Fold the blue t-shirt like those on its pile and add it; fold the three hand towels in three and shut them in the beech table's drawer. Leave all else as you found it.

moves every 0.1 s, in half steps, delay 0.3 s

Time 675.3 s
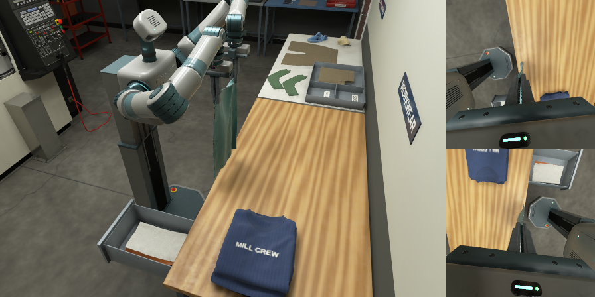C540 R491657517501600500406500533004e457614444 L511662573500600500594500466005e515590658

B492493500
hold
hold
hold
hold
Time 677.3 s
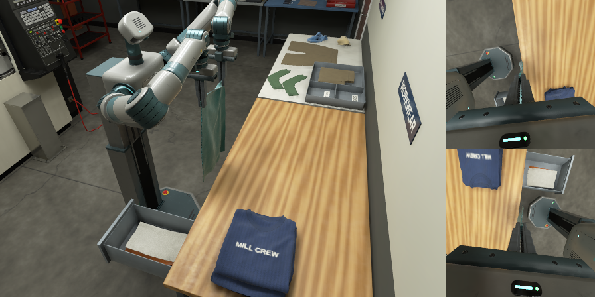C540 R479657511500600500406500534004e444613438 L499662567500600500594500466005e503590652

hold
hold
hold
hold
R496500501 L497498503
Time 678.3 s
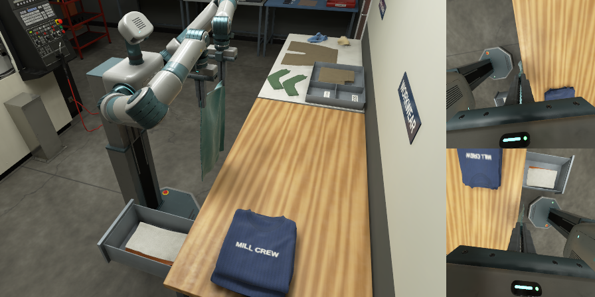C540 R479658511500600500406500534004e444614438 L499662567500600500594500466005e503590652

R487540513503498508500 L486532520503498508500
R488544515503498508500 L486536520503498508500
R486546515 L487540519503498508500
R486548515502500506500 L487544517e515520506
R487548513 L488546515501500504500e514520504
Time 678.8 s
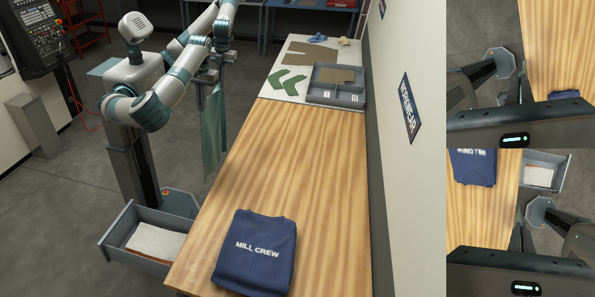C540 R477665513495600502406494532004e447618437 L497667571495600502594506468005e505593654

R487550513502500506500 L488548515501500504500e513520502
R489550512 L489548512
R492550509 L493548511
R496550508 L497546510
R499550504 L499548509
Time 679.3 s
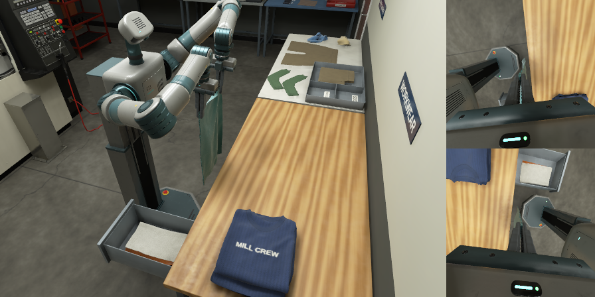C540 R475674516491600503406491532004e449623437 L495676574491600503594509468005e507597655

R501550504e509528497 L502548506
R503550503e509528497 L503548503
R505548502e510528499 L505546502
R504544501e509530497 L504544501
R504538501e508526497 L506538500
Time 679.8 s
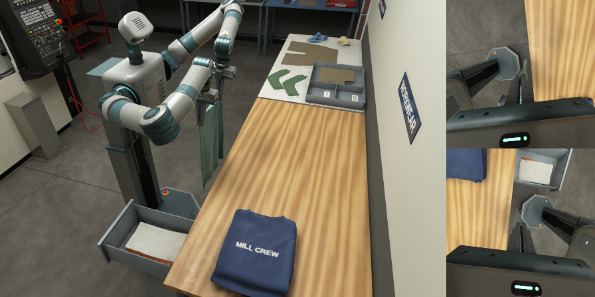C540 R475685517490599503406490532004e452629437 L495687575490599503594510468005e511601655

R504530499 L504530501
R504520499 L504520501
R502512499 L503512501
L500506500
R498502501 L498502501
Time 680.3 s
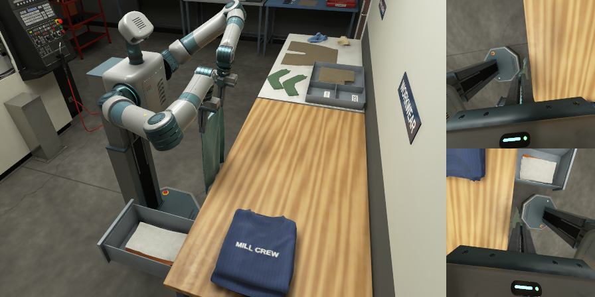C540 R477695517490599503406489532004e454634436 L496696575490599503594510468005e514606654

hold
hold
hold
hold
hold
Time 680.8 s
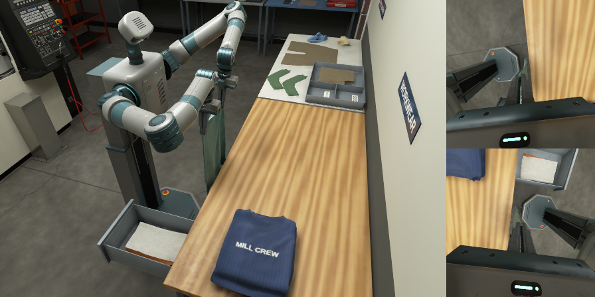C540 R477696517490599503406490532004e454635436 L497698575490599503594510468005e515607654

hold
hold
hold
hold
hold
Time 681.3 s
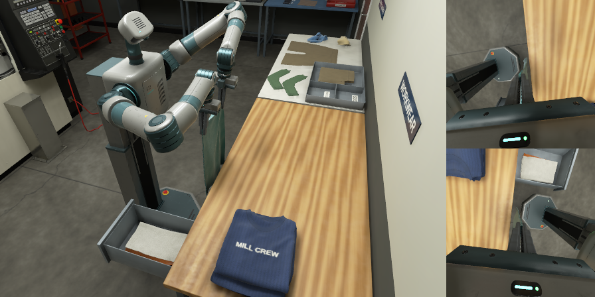C540 R477696517490599503406490532004e454635436 L497698575490599503594510468005e515607654

hold
hold
R501498497 L499498498501500502500
R505498496 L505498496
R515500493501500502500 L515500493
R526502489 L525502492501500502500e507508489
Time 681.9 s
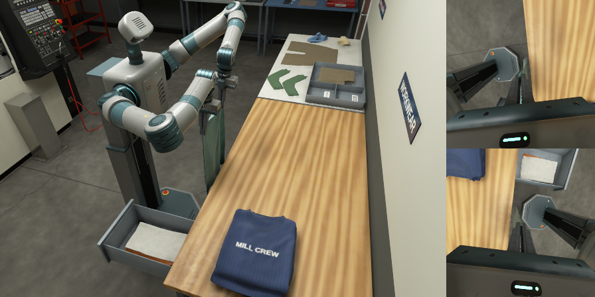C540 R477696517490599503406490532004e454635436 L497698575490599503594510468005e515607654

R538504487 L538504487e508510487
R549504483501500502500 L547504484501500502500
R557506481 L557508481501500502500
R564510478501500502500 L562510479
R566512477 L565514480501500502500
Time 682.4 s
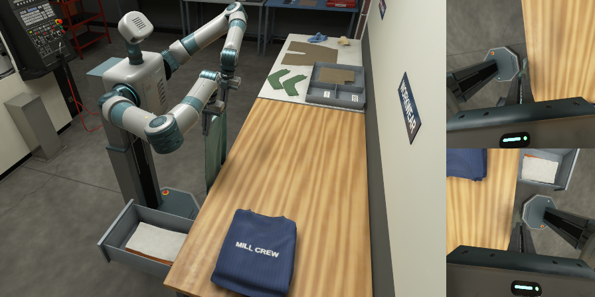C540 R481697516489599504406488532004e454636436 L501698574489599504594512468005e516608653

R566514477 L565514480e518526473
R564516476500500500500 L565516480e516522471
R562518479 L562516479500500500500
R562518477 L562518479
R564518478e521510518 L562518479
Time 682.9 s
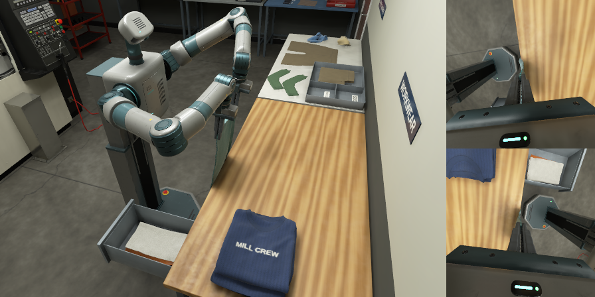C540 R495699511487599504406487532004e457640437 L514701569487599504594514468005e519613649

R562520479 L562520479
R562522479 L561520479
R561524479 L561524479e515526463
R561528479 L561526479
R561530479 L561530479501500497500
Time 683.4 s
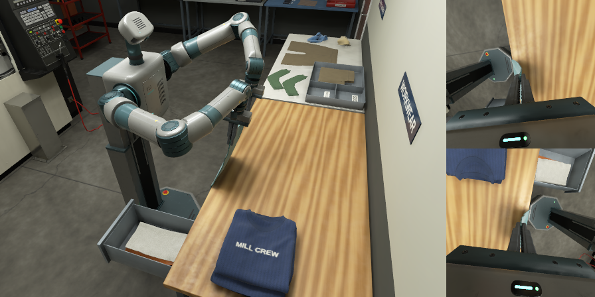C540 R509703506487599505406486532004e461643440 L528705565486599504594515468005e522618643

R561534479499500496500 L559532480501500496500
R559536480 L557534483
R559538480498500494500 L557536483498500494500
R555538481 L555538481e511532465
R554540479498500494500 L553540482498500494500
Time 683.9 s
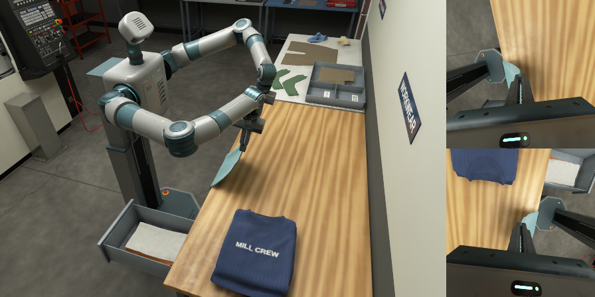C540 R523710501487599505406486532004e466648445 L542712560487599505594514468005e526625635

R551542483 L549542483
R549544481496500495500 L547544484498500494500
R547548484498500494500e522520526 L547546484498500494500
R545550485497500492500e521526525 L545548485497500492500
R545550485497500492500e519524525 L544550485497500492500
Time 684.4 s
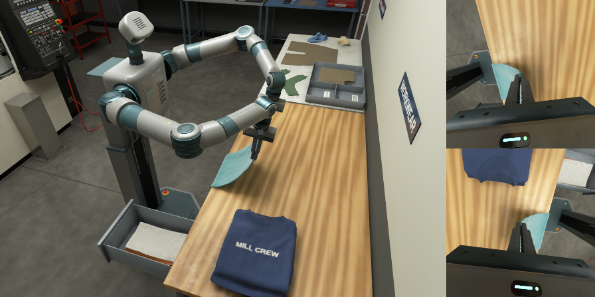C540 R534718498489599504406489532004e470652449 L553719556489599504594512468005e528630630

R544552485497500492500e518532523 L542552488497500492500
R542556486497500491500 L540556486497500492500
R540558486497500491500 L540556488497500492500
R539558485497500491500 L540558486497500491500
R538560487497500491500 L538558487497500491500
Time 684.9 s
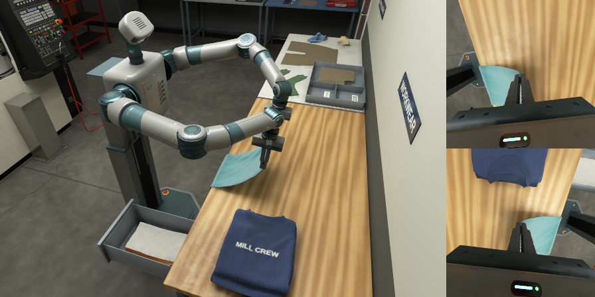C540 R545729494493600502406492532004e473657453 L563730553493600502594507468005e530638624

R538558487497500491500 L536558488497500491500e502542468
R536558488497500491500 L536556488497498491500
R536558488497500491500 L536556488497498491500
R536560488496500489500 L536558488496500489500
R536560488496500489500 L534560488496500489500
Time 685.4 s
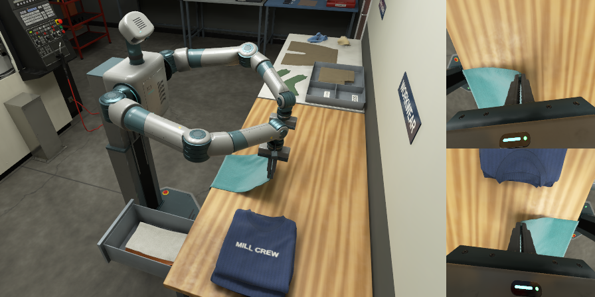C540 R553742491498600500405498532004e476665457 L572743550498600501595502467005e531648619

R534562488496500489500 L533560491496500489500
R530562490496500489500e512536530 L530562490496500489500
R525562492495500487500 L527562491495500487500
R520560491495500487500 L523560492495500487500
R517556494495500487500 L517556494495500487500e495538485
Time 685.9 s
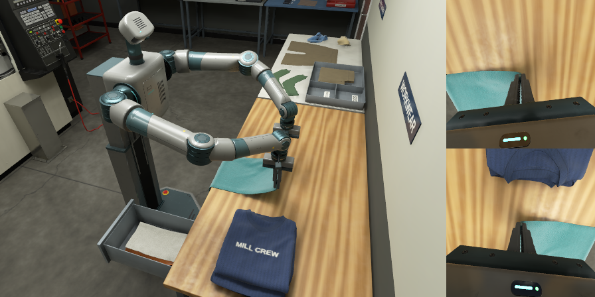C540 R562755489505600498405505532004e478673462 L579755547504600498595495468005e531657614

R511550496496500489500 L511548496496500489500
R508540497497500491500 L508538497497500491500
R504528499 L504526499497500492500
R502518499498500494500 L502516499
L500508500
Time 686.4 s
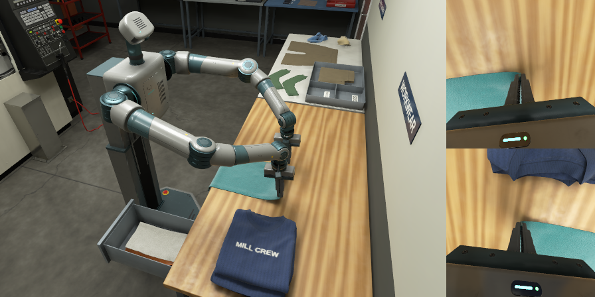C540 R567768487513599496406514532004e478680465 L584768545513599496594487468005e530665611

L498502501499500498500
L498498501
hold
hold
hold
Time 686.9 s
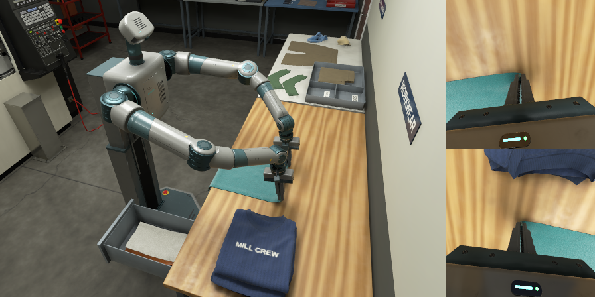C540 R568772487517598495407517532004e478682465 L586773545516599494593483468005e530667611

R496496499
R494492500498500501500 L497494503499500498500
R490486501 L493490504
R485478505 L487484506
R479472507499500498500 L482478508499500498500
R475466508 L476472510499498496500
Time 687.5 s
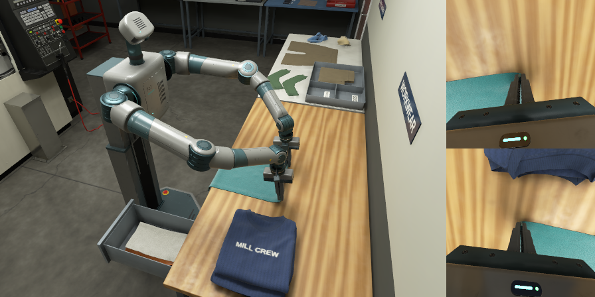C540 R567772486516598494407517531004e477682464 L585772545516599494593483468005e530667611

R470462510499500496500 L472468512
R466462512499500496500e488474472 L468466511501500496500
R464462512498500494500 L467466513501500496500
R462462513498500494500 L464466512498500494500
R458462514498500494500 L465466514497500492500e502478537
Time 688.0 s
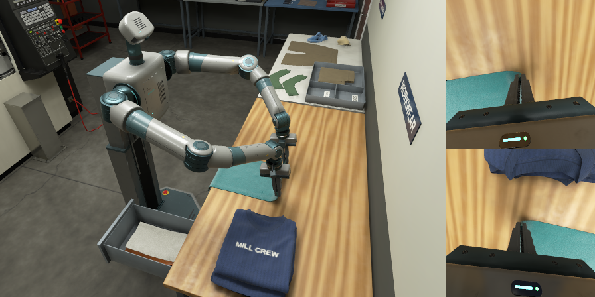C540 R562766488518598493407520531004e474677458 L581767547519598494593480469005e531660617

R456462515497500492500 L465466514497500492500e501480535
R456462515497500491500 L465466514497500491500e500480538
R455466515497500491500 L463468515497500491500e500476530
R455470515496500489500 L460472514496500489500e499476528
R455474515496500489500 L460476514496500489500
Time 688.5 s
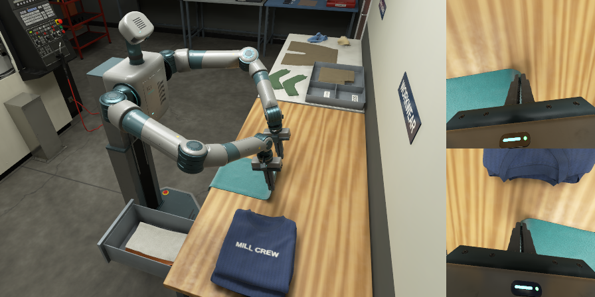C540 R555759491523597492408525531004e471673451 L575761549523597492592475469005e531654623

R455484517495500487500 L460486514495500487500e500496530
R455492515495500487500 L460496514495500485500e501516534
R455504515495500485500 L463504515494500483500e501528535
R455512515494500483500 L461512515494500483500
R453520518494500481500 L462516517494500481500
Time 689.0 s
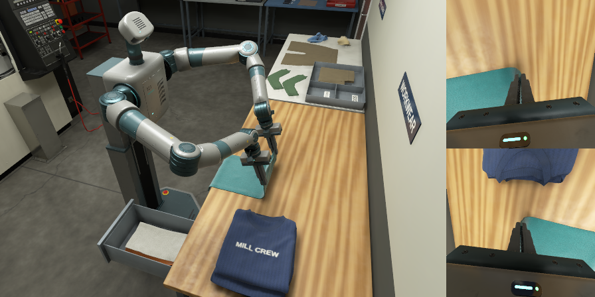C540 R546753494532594489411534530004e466669444 L567756552532594489589466470005e531648630

R453526518493500479500 L461522515493500479500
R455530515492500477500 L461526515492500477500
R455532515492500477500 L463528515492500477500
R459530516492500477500 L465528514492500477500
R459532516493500479500 L465528514492500477500
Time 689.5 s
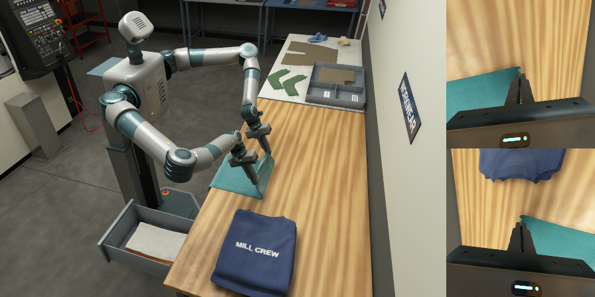C540 R537757498544588485416547528004e461673441 L559759555544589485584453472005e531654637

R461532515493500479500 L467528513493500479500e497552499
R460532514494500481500 L467528513493500479500
R462534513494500481500 L468530511493500479500
R464534512494500481500e491548510 L466532512494500481500e491576505
R466534512494500481500 L470530510494500481500e486586513
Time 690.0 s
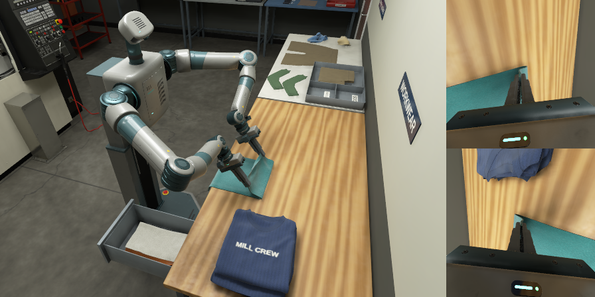C540 R528765501558579480425562525004e457686440 L551766558559579480574438475005e531666640

R470532512494500483500 L472528512494500483500e484582514
R474528511495500487500 L478522510495500485500
R479524507496500489500 L481518506496500489500
R484516503 L487512505497500492500
R490510501498500494500
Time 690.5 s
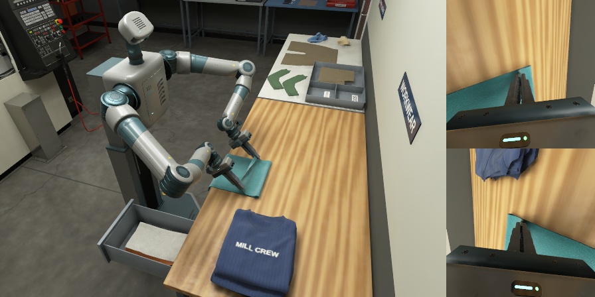C540 R522771503567570477433571523004e456694442 L546772560567570477567429478005e529679641

R494504502 L496502501
R496502501
hold
hold
hold
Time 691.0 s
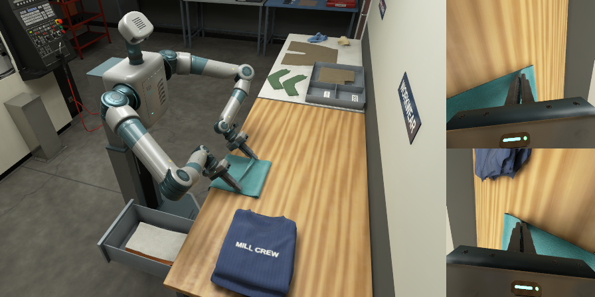C540 R519775504570567476437574522004e454699443 L544775560570567476564426479005e528685642

hold
hold
R499498498
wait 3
R497498499500500500503 L498498501499498498508
hold
R498496501500500500504 L498498501501500497510
L501496502502500499503
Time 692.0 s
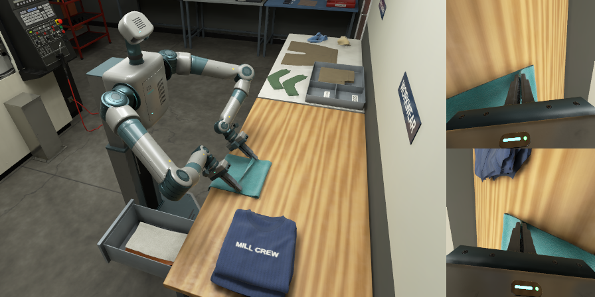C540 R519775504570567476437574522004e454699443 L544775560570567476564426479006e528685642

R501494502500500500506 L500494500500500500497
R500494500 L502494499500500500505
R502492499500500500507 L500492500499500498507
R500490500 L500492500
R500490500 L498492501500500500503
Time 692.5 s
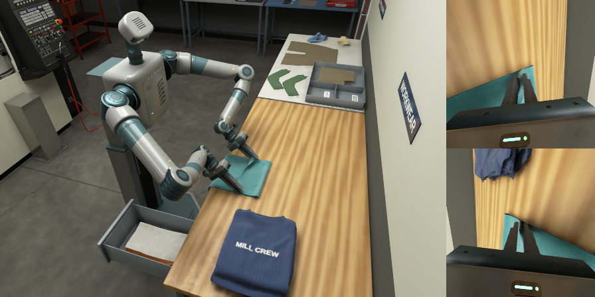C540 R519774504570567476436574522014e454699443 L544774560571567477563426479014e528685641

R496490501 L496492501500500500500
R492492503500500500504 L492490503
R483492506 L485490505
R475492508 L477490508
R468490511 L470492510
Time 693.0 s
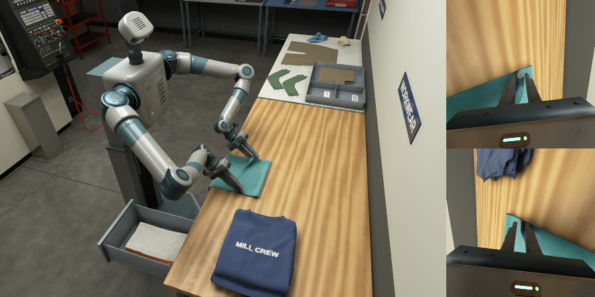C540 R520773504570567476436574522025e454698442 L544773560571567476563425479023e528685642

R464490512499500498507 L464490512500500500508
R464488512 L464490512499500498500e499506496
R466488512499500498508e501504504 L464486512499500498508
R466486512497500497500 L465486510499500496500
R464484512499500496508 L463482510499500496508
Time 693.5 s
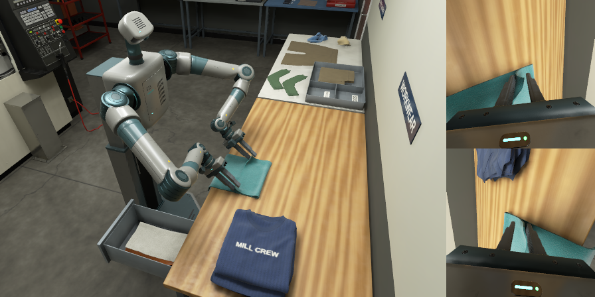C540 R514771505570567476437574522032e453699442 L539771562571567476563425479031e528685643

R464482512499500496500 L464484512
R464482512499500496511 L462482513499500496511
R464484512499500496500 L464484512499500496500
R464484512499500496512 L464484512498500494512
R464484512498500494500 L464486512e497510486
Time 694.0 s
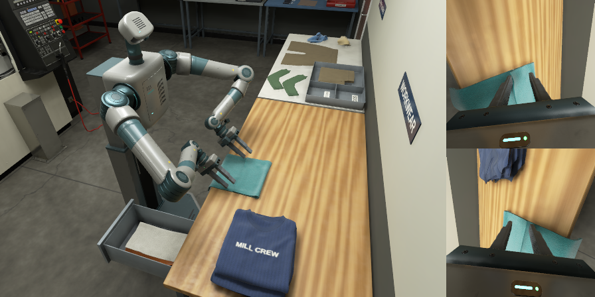C540 R507768508572565476438576521058e453701443 L532768564572565476561424479058e527687642

R464486512496500495507 L466486512498498494507e497514486
R468488511 L470488510
R475490508 L473490509499500496503
R483492506499500498500 L481492506
R487496505e504500505 L487496505
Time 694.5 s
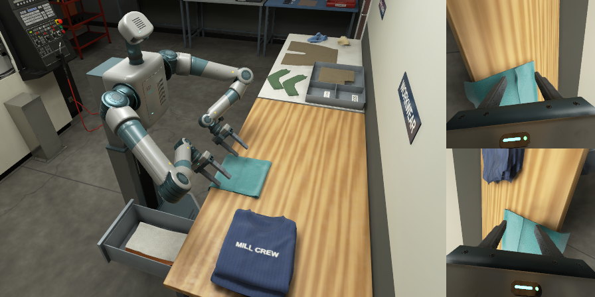C540 R500765510574563475440578520078e452704444 L525765567574562475559422480077e527689641

L492496503
R494498502499500498503
hold
hold
hold
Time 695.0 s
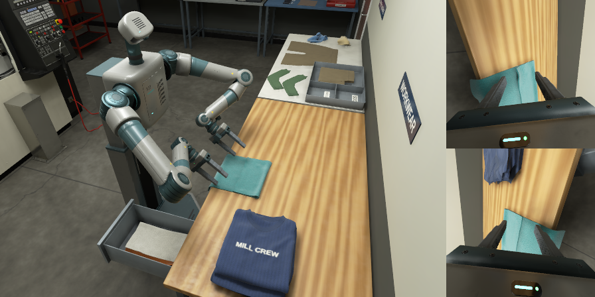C540 R497764511574562475441579519078e453706446 L522764568575561475558421480080e526692641

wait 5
L499498498
hold
hold
hold
B499500500
B491501500
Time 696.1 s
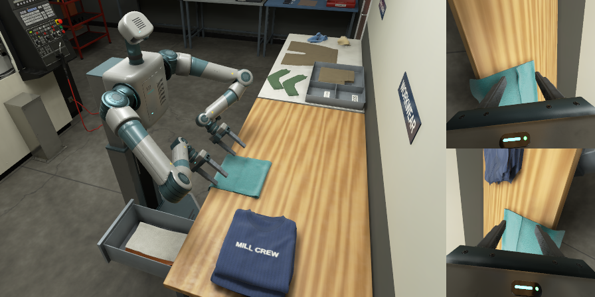C540 R497764511575561475442579519081e453706446 L522764568575561475558421481080e526692640

B476501500
B460502500
B449503500
L489494504 B447504500
B453503500
B466502500
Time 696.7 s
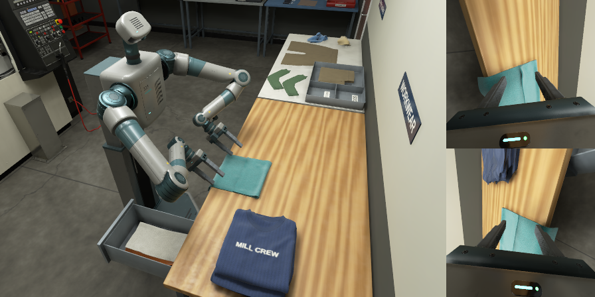C540 R490765514574562475441579519081e445706449 L515765571575562475558421480080e518692643

B483501500
hold
R506502498
hold
hold
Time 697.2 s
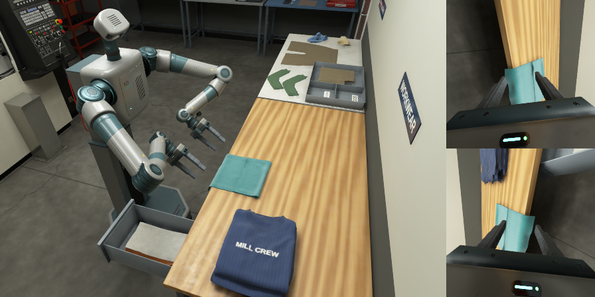C540 R469764523575561474442579519081e426706457 L494764579575561475558421481080e499691652

hold
hold
hold
hold
hold
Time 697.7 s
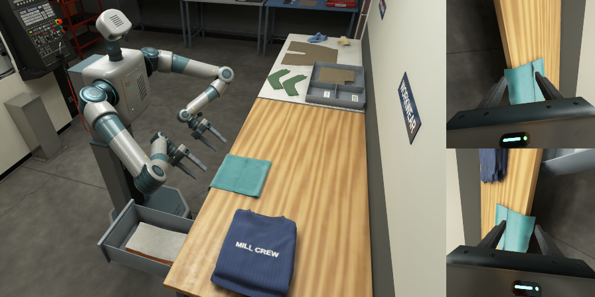C540 R470764522575561475442579519081e426706457 L495764579575561475558421481080e499692651

hold
hold
R496500501 L496500501e496508506
R498502501499500498504 L494502502499500498505e491520511
R497506503499500496500 L489506504499500496500e486534513
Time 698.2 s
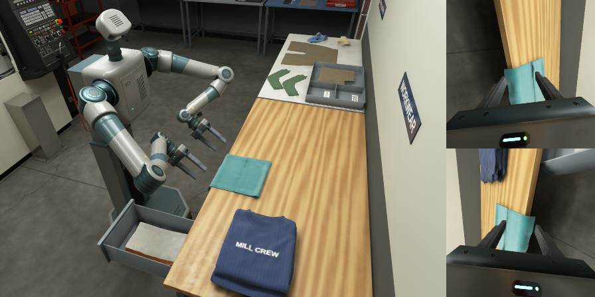C540 R470764522575561475442579519081e426706457 L495764579575561475558421481080e499692651

R495510504497500492507 L483508506497500492505e483542512
R495516504497500491500 L477512508497500491500e480550509
R494520502496500489505 L477516508496500489506e475556508
R496522501496500489500e486530509 L479520505495500487500e475556508
R497522503496500489505e479536507 L482522504495500487505e473554509
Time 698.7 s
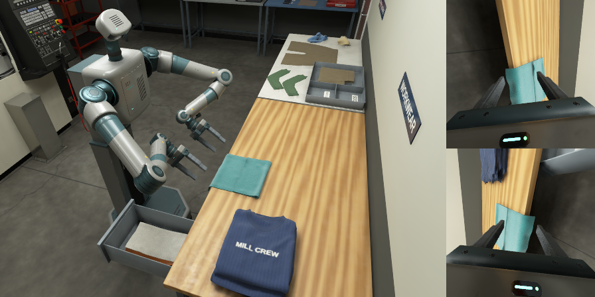C540 R470766523576559474444581518090e426707458 L493766579576559474556419481090e498696653

R497524503496500489500e473538507 L486522503495500487500e473550509
R499524503498500488504e472538505 L491522503496500489504e475546513
R500524500497500486500e472536503 L494524502496500489500e475542515
R500524500496500489504e470536504 L498526501496500489503e475538515
R504524499496500489500e470534504 L500526500496500489500e475536515
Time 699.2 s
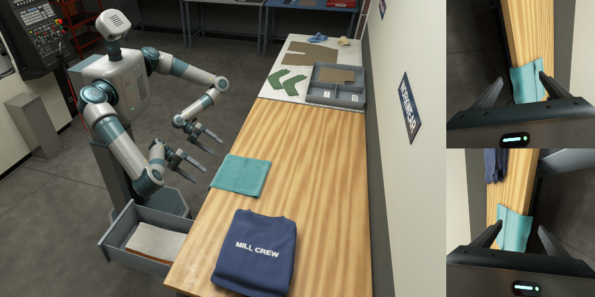C540 R470771523581552472451585516104e423714460 L490770580581551473549414484105e492708655

R504524499496500489503e472532503 L502526499496502489503e475534515
R506524498496498489500e471528501 L504526499497500491500e476532517
R506520498497498491500e473526501 L504522499497500492500e478528516
R503514497498500494500e474522498 L504516499498500494500e480524515
R501510497499500496500e478518499 L502510499e484518516
